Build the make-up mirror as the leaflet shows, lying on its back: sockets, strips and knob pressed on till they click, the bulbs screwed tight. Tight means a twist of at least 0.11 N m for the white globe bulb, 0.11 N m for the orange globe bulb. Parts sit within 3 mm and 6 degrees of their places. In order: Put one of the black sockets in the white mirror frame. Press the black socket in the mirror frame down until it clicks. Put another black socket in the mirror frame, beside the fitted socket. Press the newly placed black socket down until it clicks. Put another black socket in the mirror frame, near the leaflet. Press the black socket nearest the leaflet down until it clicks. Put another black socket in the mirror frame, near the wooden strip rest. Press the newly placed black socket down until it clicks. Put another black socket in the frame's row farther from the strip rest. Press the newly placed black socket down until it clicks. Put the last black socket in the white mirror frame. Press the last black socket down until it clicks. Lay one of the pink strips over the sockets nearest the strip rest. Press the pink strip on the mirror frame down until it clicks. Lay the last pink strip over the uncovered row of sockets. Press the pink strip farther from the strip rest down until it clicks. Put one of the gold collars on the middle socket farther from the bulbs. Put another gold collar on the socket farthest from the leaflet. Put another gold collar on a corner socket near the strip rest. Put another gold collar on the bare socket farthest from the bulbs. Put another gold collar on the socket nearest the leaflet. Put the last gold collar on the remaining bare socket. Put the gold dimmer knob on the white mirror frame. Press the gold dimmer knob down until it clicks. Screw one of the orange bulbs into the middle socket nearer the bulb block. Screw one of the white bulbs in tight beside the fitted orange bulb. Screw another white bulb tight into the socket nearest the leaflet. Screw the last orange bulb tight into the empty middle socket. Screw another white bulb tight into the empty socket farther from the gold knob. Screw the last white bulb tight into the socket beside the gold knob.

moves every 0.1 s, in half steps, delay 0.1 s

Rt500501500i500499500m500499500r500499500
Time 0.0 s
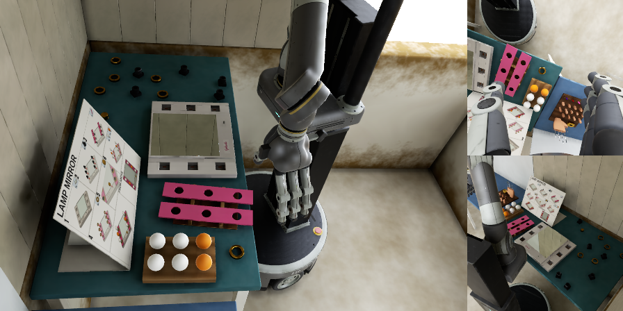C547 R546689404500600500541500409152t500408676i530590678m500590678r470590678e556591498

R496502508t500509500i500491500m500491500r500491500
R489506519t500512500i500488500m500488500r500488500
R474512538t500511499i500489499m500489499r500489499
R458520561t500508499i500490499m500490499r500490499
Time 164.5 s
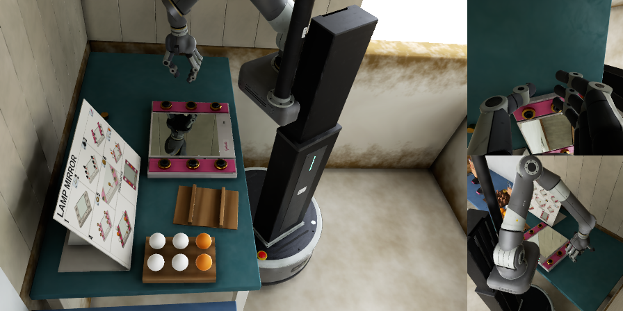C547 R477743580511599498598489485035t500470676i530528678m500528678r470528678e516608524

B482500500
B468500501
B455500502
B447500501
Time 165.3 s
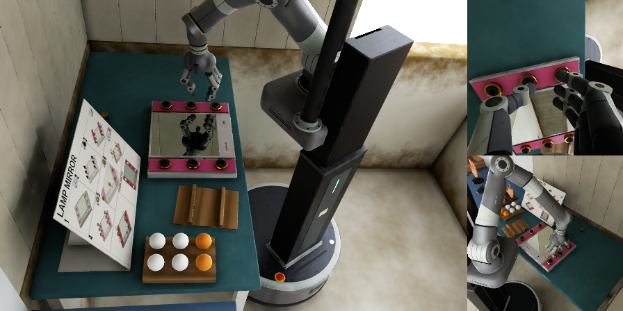C547 R497743552511599499598489485035t500470676i530528678m500528678r470528678e535609498

B470500500
B485500500
B497500502
B501500507
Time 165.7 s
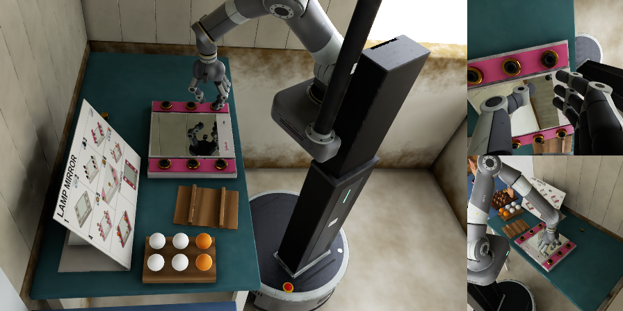C547 R504742543511599499598489485035t500470676i530528678m500528678r470528678e543608487

B501500515
B500500524
R501498498 B500500532
B500500539
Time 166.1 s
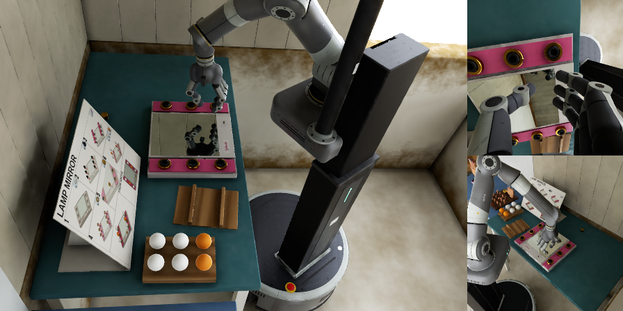C547 R502743537511599499599489491035t500470676i530528678m500528678r470528678e544608484

R501500498 B500500546
B500500553
B500500558
R500500500 B500500563
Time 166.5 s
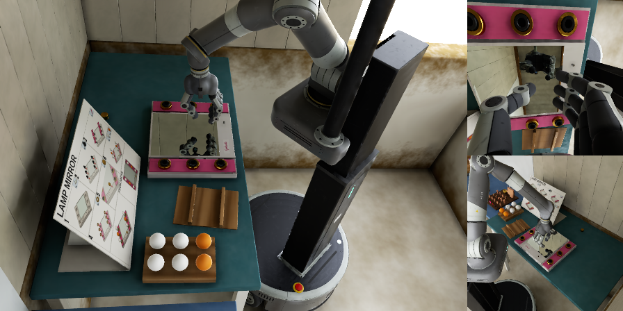C547 R498743520511599501599489506035t500470676i530528678m500528678r470528678e547608475

B500500568
B500500572
B500500576
B500500579
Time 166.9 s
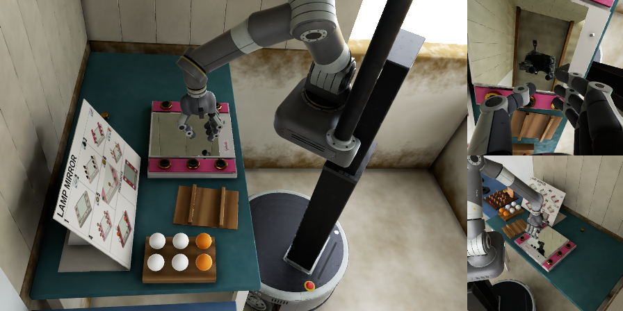C547 R498743496511599503596488527035t500470676i530528678m500528678r470528678e555608463

B500500580
R501500499 B499500580
B499500581
B500500580
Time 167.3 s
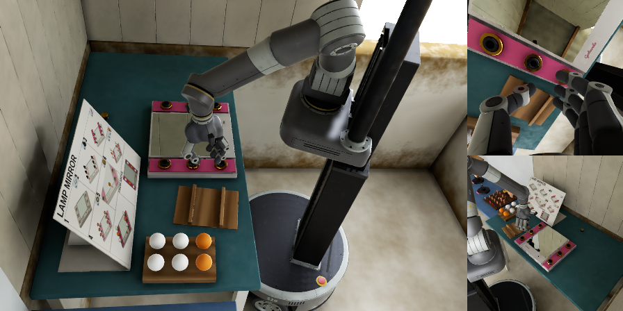C547 R504743469510599506586488550035t500470676i530528678m500528678r470528678e568609451

B500500578
B500500576
B500500573
B500500569
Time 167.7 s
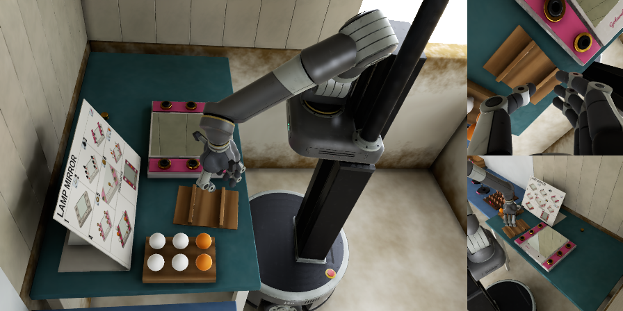C547 R516743444508599508571488569035t500470676i530528678m500528678r470528678e583609442

B500500564
B500500559
R498500500 B500500553
B500500547
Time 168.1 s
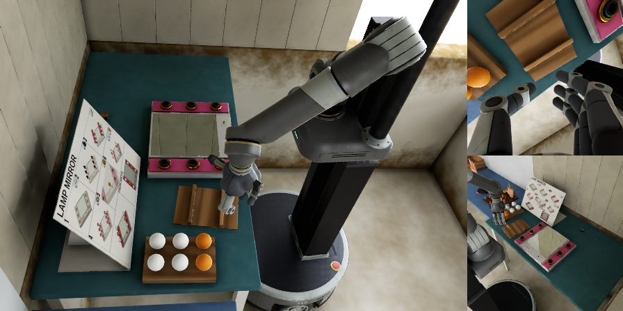C547 R530743427506599510557488582035t500470676i530528678m500528678r470528678e596609438

R498500502 B500500540
B500500533
B500500525
B500500518
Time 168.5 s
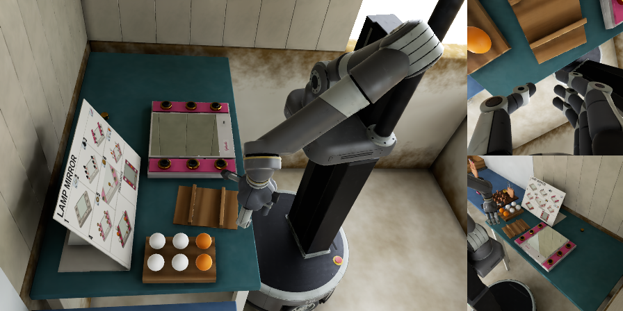C547 R540743419505599510547489588035t500470676i530528678m500528678r470528678e605609437

R498498502 B500500510
hold
hold
hold
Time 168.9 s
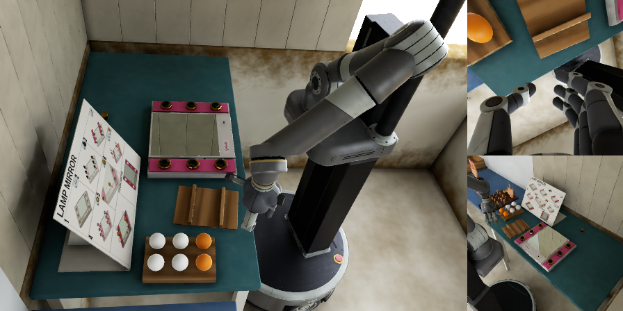C547 R542742417505599510544489589035t500470676i530528678m500528678r470528678e607608437

hold
R490500510
R475500525
R456502546498502500500
R440504560
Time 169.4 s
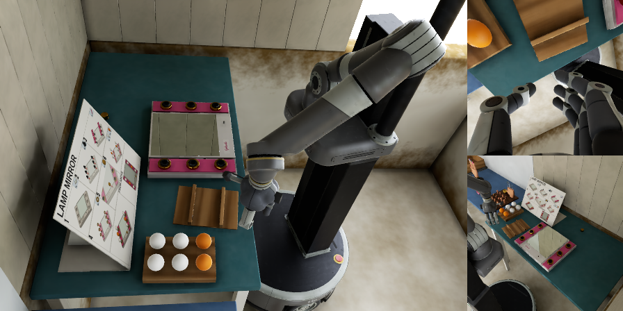C547 R539742420505599510544489589035t500470676i530528678m500528678r470528678e605608437

R429504571498502502500
R425504575
R425504577
R427504575498500502500
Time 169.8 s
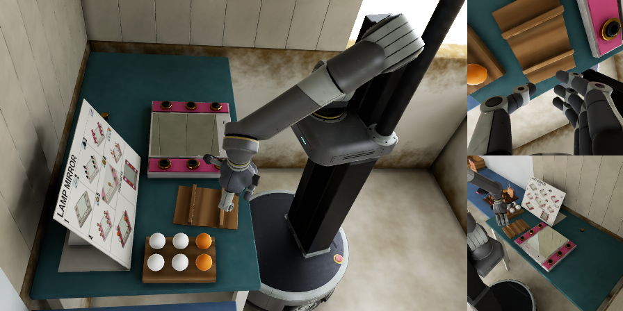C547 R524744435505600509546490588035t500470676i530528678m500528678r470528678e592607438

R425502575498502502500
R425502575
R427504575500502502500
R427504577498502502500
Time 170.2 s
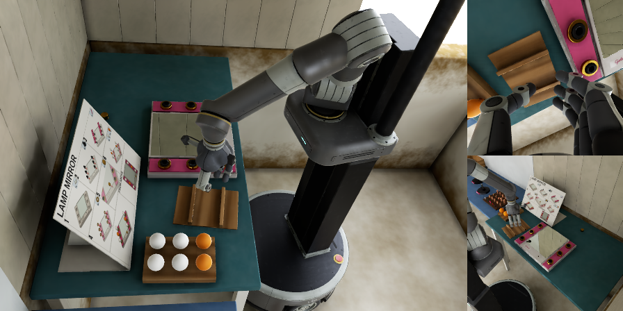C547 R507744451504600507547492588035t500470676i530528678m500528678r470528678e576608440

R425504577498502502500
R425504577
R425504575498502502500
R425504575
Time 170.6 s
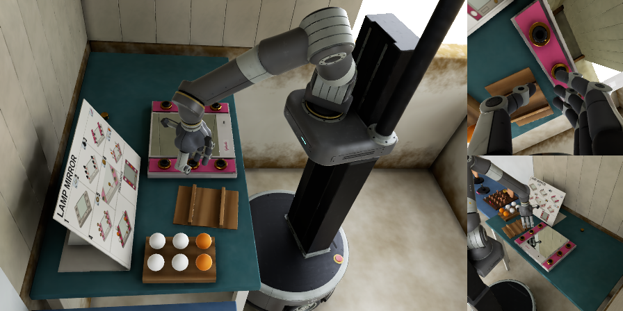C547 R491745468504600506548493588035t500470676i530528678m500528678r470528678e559611444

R425504577498502502500
R427504577
R427502575498502504500
R425502575
